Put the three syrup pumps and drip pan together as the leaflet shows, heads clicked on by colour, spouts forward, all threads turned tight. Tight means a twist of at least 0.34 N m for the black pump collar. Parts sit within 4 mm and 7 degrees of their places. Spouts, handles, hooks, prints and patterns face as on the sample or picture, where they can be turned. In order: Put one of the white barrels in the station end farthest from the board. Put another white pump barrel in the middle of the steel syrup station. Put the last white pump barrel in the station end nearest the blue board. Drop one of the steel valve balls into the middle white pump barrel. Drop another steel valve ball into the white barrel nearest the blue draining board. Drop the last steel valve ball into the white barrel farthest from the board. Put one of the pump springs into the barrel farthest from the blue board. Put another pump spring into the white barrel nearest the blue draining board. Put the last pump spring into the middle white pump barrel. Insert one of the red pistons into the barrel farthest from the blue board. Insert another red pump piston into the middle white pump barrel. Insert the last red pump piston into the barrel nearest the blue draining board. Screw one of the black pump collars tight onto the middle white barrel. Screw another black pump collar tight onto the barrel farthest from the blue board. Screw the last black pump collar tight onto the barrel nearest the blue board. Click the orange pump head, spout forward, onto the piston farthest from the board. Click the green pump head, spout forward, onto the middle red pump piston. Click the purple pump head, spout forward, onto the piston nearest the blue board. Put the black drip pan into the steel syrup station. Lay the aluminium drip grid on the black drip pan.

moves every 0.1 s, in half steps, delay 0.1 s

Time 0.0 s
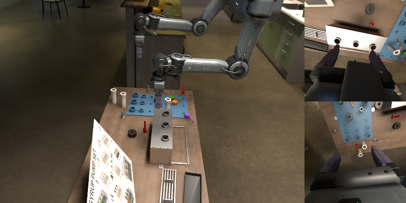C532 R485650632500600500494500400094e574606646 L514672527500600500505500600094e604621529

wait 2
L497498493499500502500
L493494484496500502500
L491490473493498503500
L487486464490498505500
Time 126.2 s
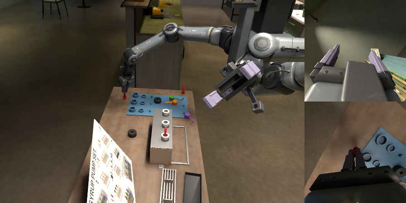C532 R461716627482596520574500567010e534610633 L542563368448478417441580516094e649554406

R556466412
R557464411
R556464412
R556466412e492478486
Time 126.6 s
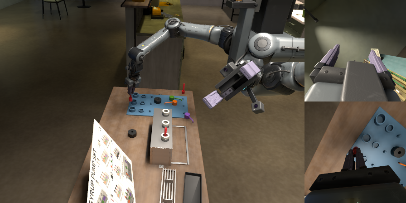C532 R472709611482596520574500567010e536606635 L542563368448478417441580516094e649554406

R557466411e489476479
R554466411
R556466412
R556464412e480464452
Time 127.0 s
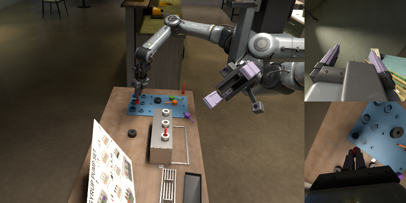C532 R486700589482596520574500567010e533601629 L542563368448478417441580516094e649554406

R557466411498500499500e480446441
R556466412e481450435
R558470413e483452424
R558470409e486452419
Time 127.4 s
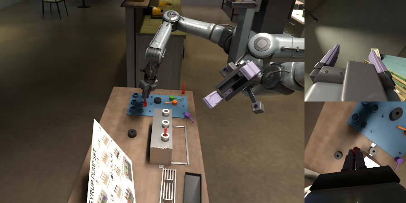C532 R497693572482597519574500567010e529592620 L542563368448478417441580516094e649554406

R558472409e491456415
R558476409e497454405
R557478411e504454406
R556480412e507470408
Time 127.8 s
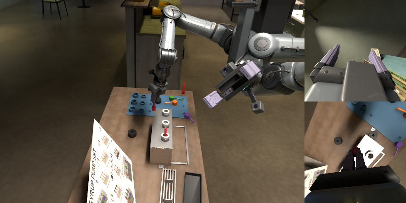C532 R510687552482597519574500567010e528582600 L542563368448478417441580516094e649554406

R555486414e513472407
R548500426e512484418
R534512444e507504439
R523518467
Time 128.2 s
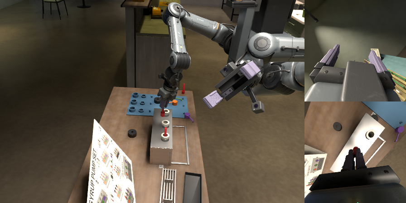C532 R523685532483597519574500567010e530576577 L542563368448478417441580516094e649554406

R509514485
R503506495
R501502498
hold
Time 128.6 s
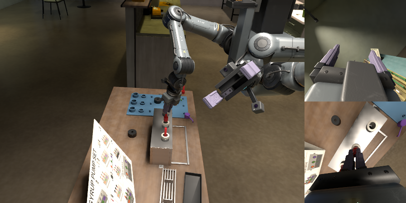C532 R525688529483597519574500567010e530578575 L542563368448478417441580516094e649554406

hold
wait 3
R499504502
R499510502
R499516502
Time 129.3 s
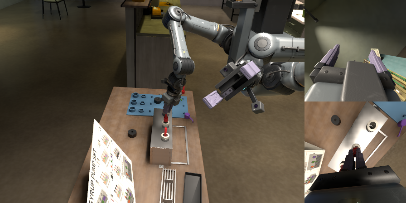C532 R525688529483597519574500567010e530578575 L542563368448478417441580516094e649554406

R500518500
R498516499
R500514500
hold
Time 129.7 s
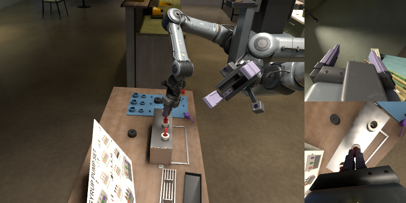C532 R525692529483597519574500567010e529581574 L542563368448478417441580516094e649554406

R500504500
hold
hold
R500510500
R500520500
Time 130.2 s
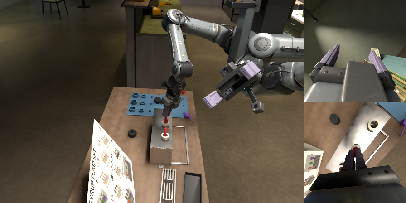C532 R525692529483597519574500567010e529581574 L542563368448478417441580516094e649554406

R500532500
R500536500
R500532500
R500524500
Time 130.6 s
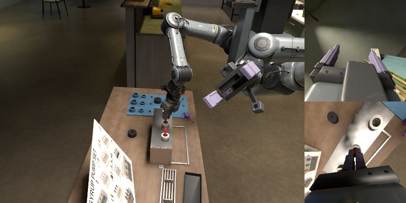C532 R525699529483597519574500567010e528586572 L542563368448478417441580516094e649554406

hold
R500508500
R500504500
R500502500
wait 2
R500502500500500500514
